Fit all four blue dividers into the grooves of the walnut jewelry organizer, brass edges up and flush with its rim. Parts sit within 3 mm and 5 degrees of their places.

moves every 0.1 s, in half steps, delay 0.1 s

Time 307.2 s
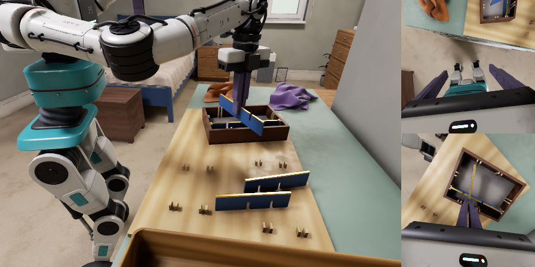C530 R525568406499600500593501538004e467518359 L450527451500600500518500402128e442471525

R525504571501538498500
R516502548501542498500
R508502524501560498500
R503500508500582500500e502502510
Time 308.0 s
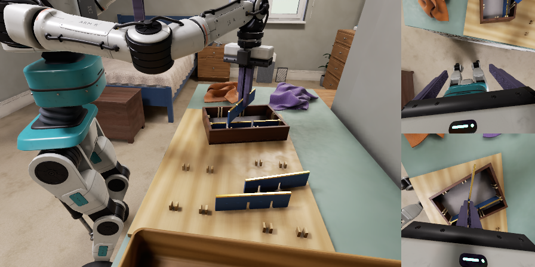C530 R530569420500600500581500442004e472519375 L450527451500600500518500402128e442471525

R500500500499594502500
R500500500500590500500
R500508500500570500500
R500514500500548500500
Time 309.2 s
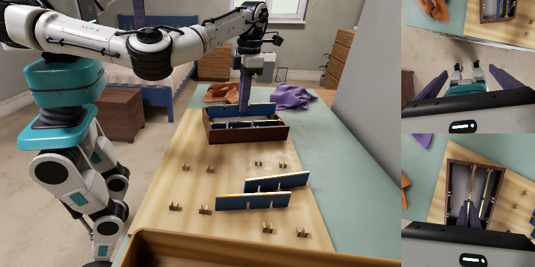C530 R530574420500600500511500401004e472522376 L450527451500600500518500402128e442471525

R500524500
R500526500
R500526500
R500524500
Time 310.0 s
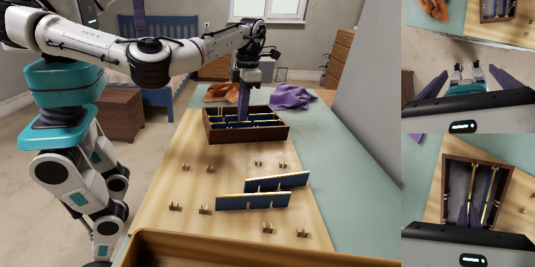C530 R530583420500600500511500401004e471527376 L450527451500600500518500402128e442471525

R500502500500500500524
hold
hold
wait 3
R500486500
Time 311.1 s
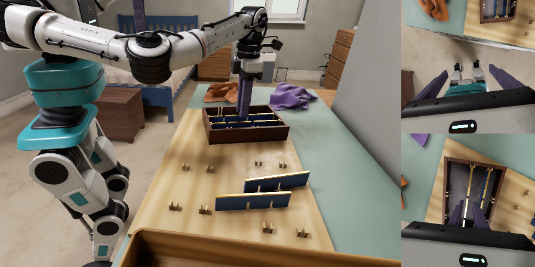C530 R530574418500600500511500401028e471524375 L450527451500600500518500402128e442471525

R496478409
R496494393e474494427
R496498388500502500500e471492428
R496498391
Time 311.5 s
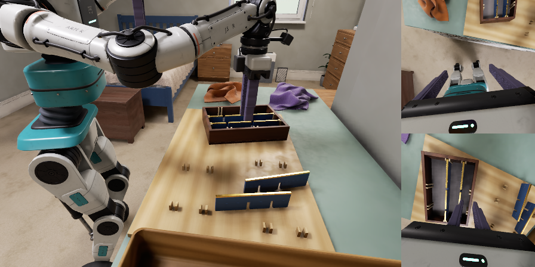C530 R529570397500600500510500400028e467522362 L450527451500600500518500402128e442471525

R496498391
R496500391499502502500
R496502388
R496504388500502500500
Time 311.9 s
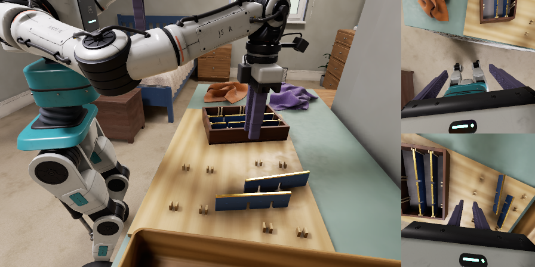C530 R528570373500600500509500400028e460521349 L450527451500600500518500402128e442471525

R496508391
R496510391
R496512393498502499500
R497510407
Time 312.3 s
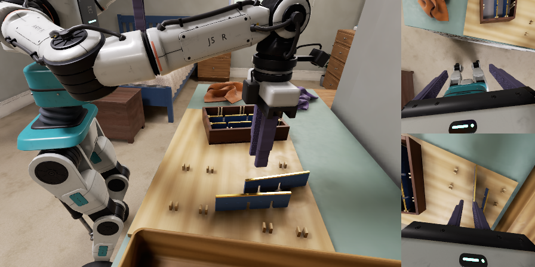C530 R527571349500600501508501400028e454519341 L450527451500600500518500402128e442471525

R499508430
R499504457
R500502482
hold
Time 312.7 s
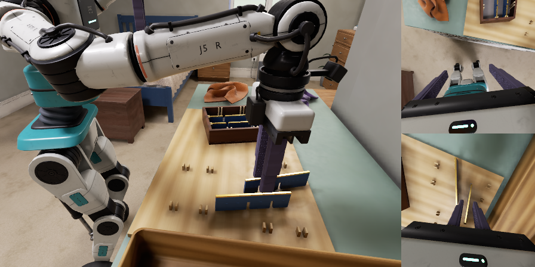C530 R526573336500600500507500400028e452519339 L450527451500600500518500402128e442471525

hold
hold
hold
R500516500
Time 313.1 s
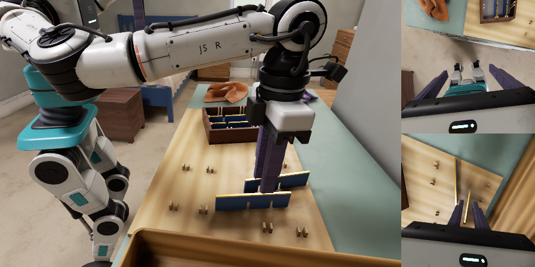C530 R526573336500600500507500400028e452519339 L450527451500600500518500402128e442471525

R500532500
R500540500e501508498
R499542502e499508497
R500536500500502500500
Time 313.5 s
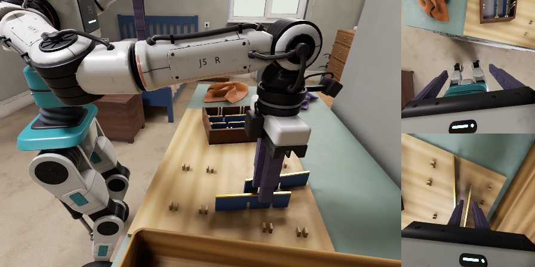C530 R526580336500600500507500400028e451520339 L450527451500600500518500402128e442471525

R500528500
R500516500
hold
hold
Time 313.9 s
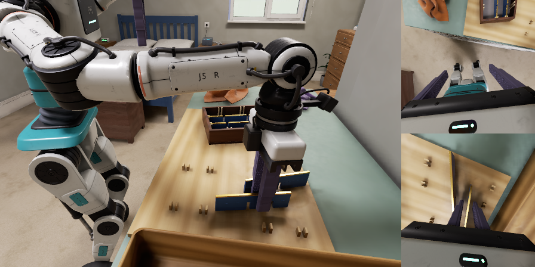C530 R526585336500600500506500400028e451522339 L450527451500600500518500402128e442471525

R500500500500500500472
R500500500
hold
hold
hold
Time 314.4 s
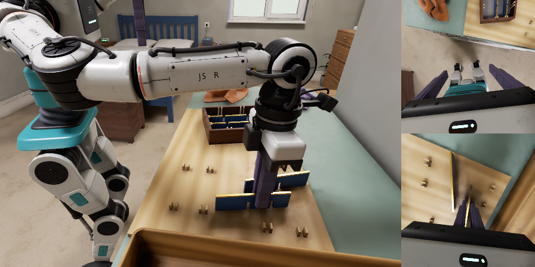C530 R526585336500600500506500400004e451522339 L450527451500600500518500402128e442471525

hold
hold
hold
R500476500
R500448500
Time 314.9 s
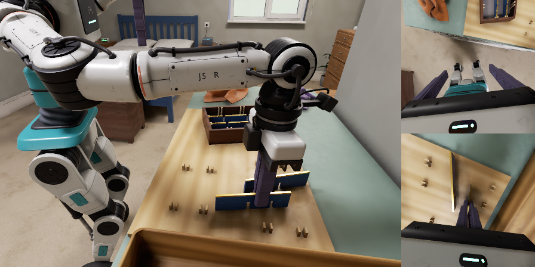C530 R526584336500600500506500400004e451522339 L450527451500600500518500402128e442471525

R501426507500504500500
R503422517500510500500
R504446538500520500500
R504478558499530502500
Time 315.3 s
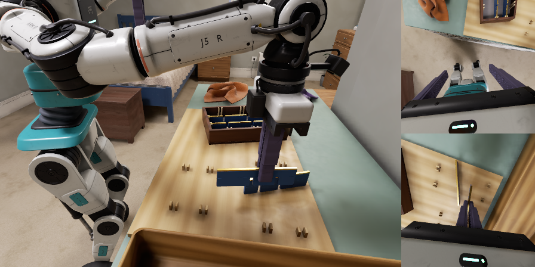C530 R526569339501600500501500400004e452517339 L450527451500600500518500402128e442471525

R507496566499536502500
R508498569502538501500
R508498569503538499500
R506498568500538500500e516504521
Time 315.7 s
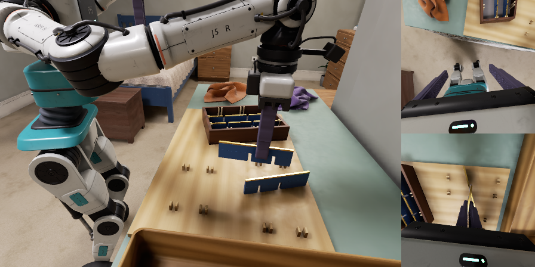C530 R528567353500600500474500403004e456518343 L450527451500600500518500402128e442471525

R506500568500538500500e518500522
R508498569502538501500
R507500566502538501500
R507500566500538500500
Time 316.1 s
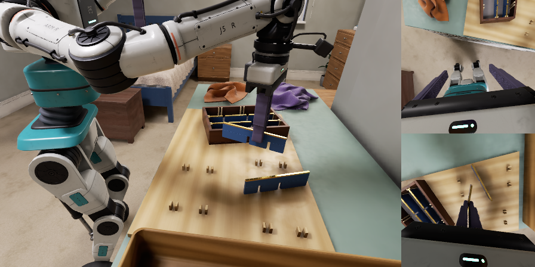C530 R530567368500600500447500415004e460519348 L450527451500600500518500402128e442471525

R506500568500536500500
R506500568500536500500
R507502566501538498500
R509504567501538498500
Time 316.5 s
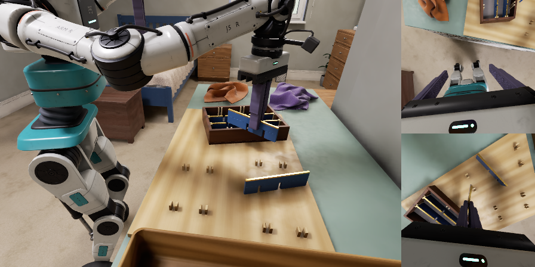C530 R532567383500600500426500433004e464520355 L450527451500600500518500402128e442471525

R508506569502538501500
R508504569502538501500
R507506566500538500500
R507508566499536497500
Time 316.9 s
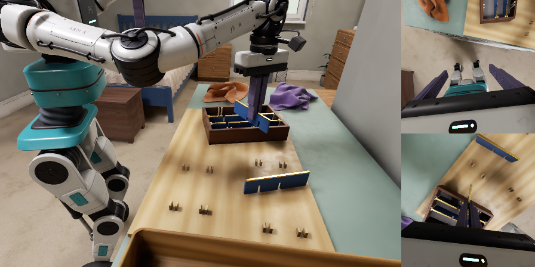C530 R534568398499600500410500457004e468522365 L450527451500600500518500402128e442471525

R507508566501536498500
R506508564500536500500e513498547
R506508550500528500500e511492537
R504504536501518498500
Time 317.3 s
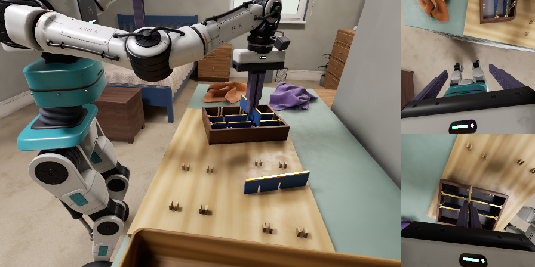C530 R535570412500600500401500483004e472522375 L450527451500600500518500402128e442471525

R502502519501510498500
hold
hold
hold
R501506498
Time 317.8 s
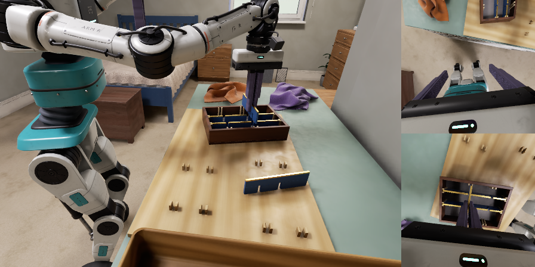C530 R536571415500600500401500490004e472522378 L450527451500600500518500402128e442471525

R501514498
R501518498
R500518500
R500522500
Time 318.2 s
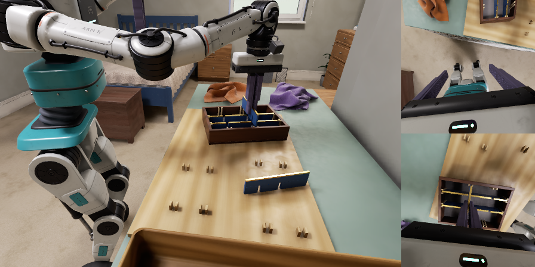C530 R536573415500600500401500489004e472523378 L450527451500600500518500402128e442471525

R500524500
R500526500
R500526500
R500526500
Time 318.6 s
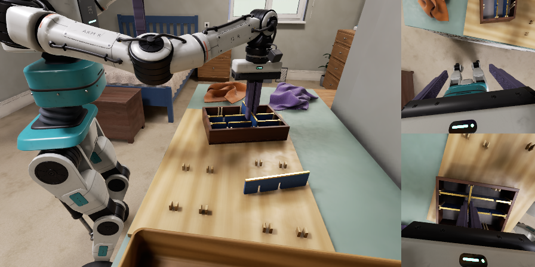C530 R536578415500600500401500489004e472526378 L450527451500600500518500402128e442471525

R500522500
R500512500
hold
hold
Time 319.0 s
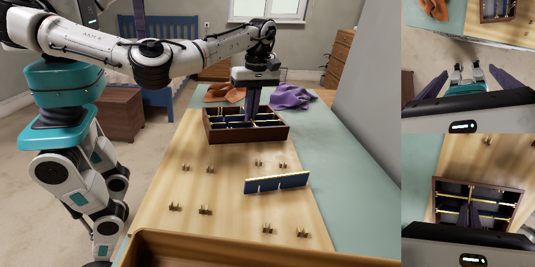C530 R536583415500600500401500489004e471528378 L450527451500600500518500402128e442471525

R500500500499500502524
hold
R500502500500500500500
hold
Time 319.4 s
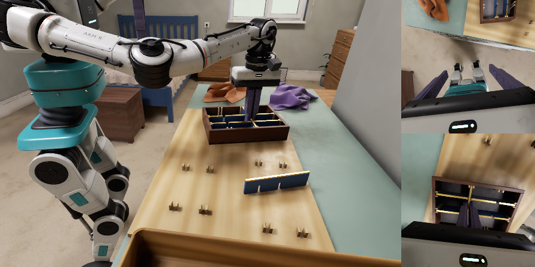C530 R536583415500600500401500489015e471527379 L450527451500600500518500402128e442471525

R500500500
hold
R500486500
R500466500
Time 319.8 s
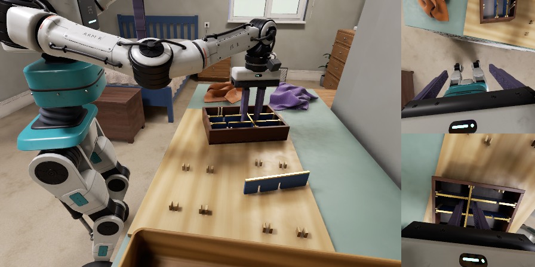C530 R536583415500600500401500489028e471528379 L450527451500600500518500402128e442471525

R499448488
R499440470
R500452442500492500500
R500474415500476500500
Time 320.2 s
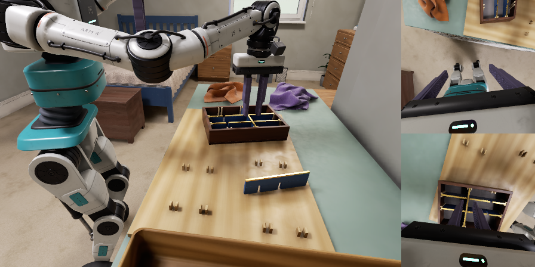C530 R536572410500600500401500489028e472524377 L450527451500600500518500402128e442471525

R499492399500464500500
R498498396499462502500
R500500397499462502500e480488445
R500500397500462500500e480484445
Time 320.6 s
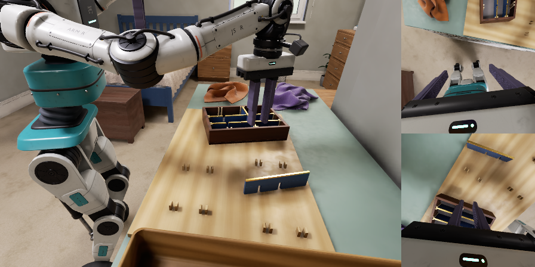C530 R535569389500600500407500464028e468522364 L450527451500600500518500402128e442471525

R501502395500460500500
R499506394500460500500
R500510397500462500500
R501514400500462500500
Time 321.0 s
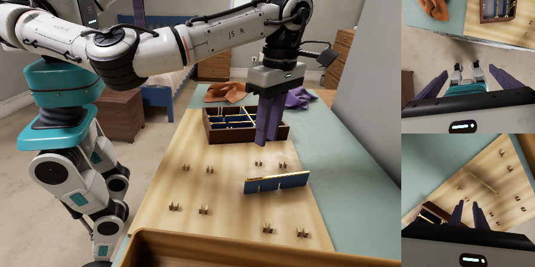C530 R535570369500600501420500441028e463520353 L450527451500600500518500402128e442471525

R500512415498462499500
R500508437498462499500
R501504462498446499500
R501502485498422499500
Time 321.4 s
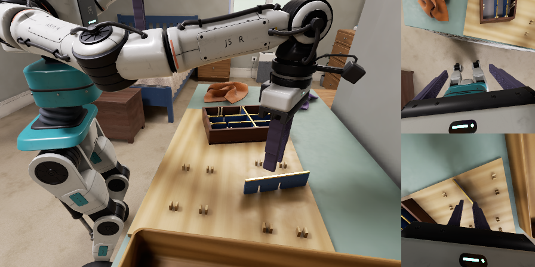C530 R534573350500600501440501420028e461518349 L450527451500600500518500402128e442471525

R500502496498404499500
R500500500500398500500
R500500500500422500500
R501500503498462499500
